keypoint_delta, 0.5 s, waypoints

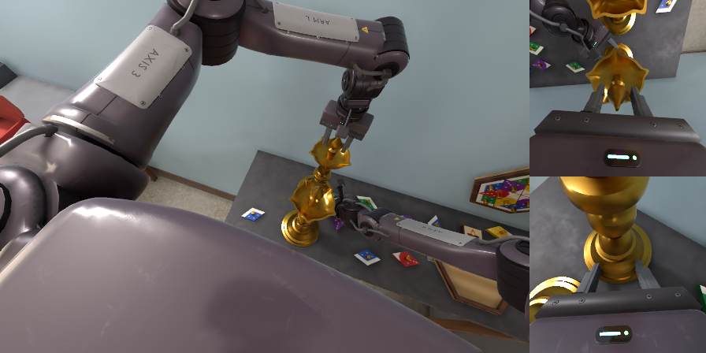R 214 785 342, -23 76 61, 94 0 35, 60. L 197 509 386, 0 100 0, -87 0 50, 44. Base. Camera 817, 0 88 48, 100 0 0

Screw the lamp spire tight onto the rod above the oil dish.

R501504500495501497503502501 L501500500519500491480500510 B500500500
